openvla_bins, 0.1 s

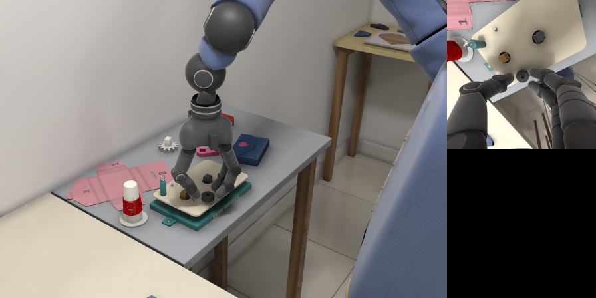R -36 85 1034, -1 87 49, 94 -16 31, 29, tips 0 -26 176, 15 25 178, -15 25 178. Camera 653, 1 -87 -49

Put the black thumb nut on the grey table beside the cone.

128 128 128 127 159 146 49 128 128 128 128 128 128 128 128 128
